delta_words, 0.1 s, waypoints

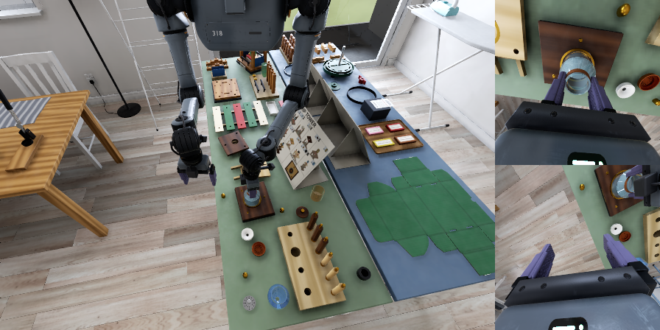R -198 686 481, 0 100 0, 100 0 -8, 94. L -11 864 545, -1 100 0, 18 0 -98, 43. Base. Camera 974, -3 78 62, 100 3 0

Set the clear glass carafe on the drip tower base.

R right 0 L right 0 tipaway 0 open 17 B500500500
